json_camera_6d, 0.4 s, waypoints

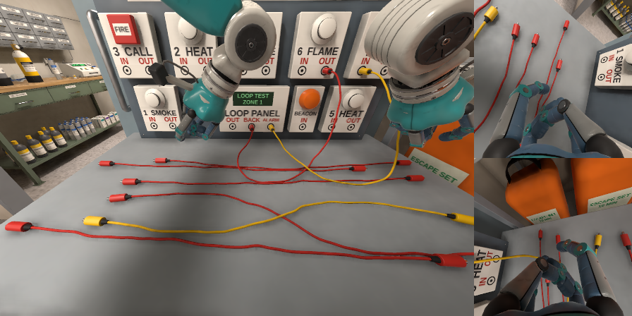R 351 -43 287, 73 44 53, -51 86 -2, 0, tips 0 24 80, 17 0 123, 0 -5 97, -16 0 123. L -110 -54 350, -59 54 60, -73 -68 -11, 0, tips 0 -24 80, 16 0 123, 0 5 96, -17 0 124. Base. Head 0 32. Camera 246, 0 -85 -53
{"right": {"position": [0.351, -0.043, 0.287], "rotation": [0.460, 0.257, -0.850, -0.511, 0.860, -0.016], "gripper": 0.000, "thumb": [0.000, 0.024, 0.080], "index": [0.017, 0.000, 0.123], "middle": [0.000, -0.005, 0.097], "ring": [-0.016, 0.000, 0.123]}, "left": {"position": [-0.110, -0.054, 0.350], "rotation": [-0.346, 0.500, -0.794, -0.730, -0.675, -0.107], "gripper": 0.000, "thumb": [0.000, -0.024, 0.080], "index": [0.016, 0.000, 0.123], "middle": [0.000, 0.005, 0.096], "ring": [-0.017, 0.000, 0.124]}, "base": [0.000, 0.000, 0.000], "head": [0.000, 0.556]}

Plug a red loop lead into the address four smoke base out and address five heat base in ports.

{"right": {"position": [0.371, 0.006, 0.283], "rotation": [0.108, 0.479, -0.871, -0.731, 0.632, 0.257], "gripper": 0.000, "thumb": [0.000, 0.023, 0.084], "index": [0.017, 0.000, 0.123], "middle": [0.000, -0.011, 0.087], "ring": [-0.017, 0.000, 0.123]}, "left": {"position": [-0.125, -0.050, 0.370], "rotation": [-0.111, 0.527, -0.843, -0.772, -0.580, -0.261], "gripper": 0.000, "thumb": [0.000, -0.023, 0.084], "index": [0.016, 0.000, 0.123], "middle": [0.000, 0.012, 0.086], "ring": [-0.017, 0.000, 0.124]}, "base": [0.001, 0.000, 0.000], "head": [0.000, 0.555]}
